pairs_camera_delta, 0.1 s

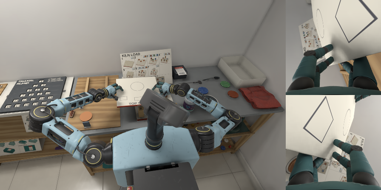R 87 -46 1120, -74 -6 67, -38 -78 -49, 8, tips 19 -17 129, 19 7 130, -19 3 128, -19 -18 132. L -162 -36 1099, 54 -17 82, -35 85 40, 7, tips 18 16 130, 19 -7 129, -19 -5 129, -19 17 132. Base. Camera 918, 2 -70 -72

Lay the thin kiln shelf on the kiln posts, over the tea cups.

R: position x=+1 y=+0 z=-3 rotation rx=+0.1 ry=+0.7 rz=-0.6 grip=-8 thumb thumb_x=+0 thumb_y=+18 thumb_z=-8 index index_x=+0 index_y=-29 index_z=-20 middle middle_x=+0 middle_y=-24 middle_z=-17 ring ring_x=+0 ring_y=+36 ring_z=-20 | L: position x=-1 y=+0 z=-4 rotation rx=-0.2 ry=-0.4 rz=+0.2 grip=-7 thumb thumb_x=+0 thumb_y=-21 thumb_z=-11 index index_x=+0 index_y=+29 index_z=-20 middle middle_x=+0 middle_y=+28 middle_z=-19 ring ring_x=+0 ring_y=-35 ring_z=-21 | base forward=-9 left=-50 turn_left=+0.1
